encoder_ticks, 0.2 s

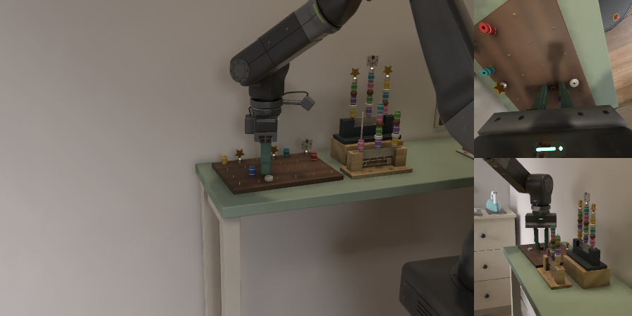R joints -43 39 86 0 56 -31, 473 292 868, 0 0 -100, -96 28 0, 23. Torso joints 387. Camera -578 574 1262, 93 -19 -33, -21 -98 -1
1562,2487,3021,2046,2681,1697,23,387

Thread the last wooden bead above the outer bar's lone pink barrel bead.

1563,2488,3022,2046,2679,1696,10,387
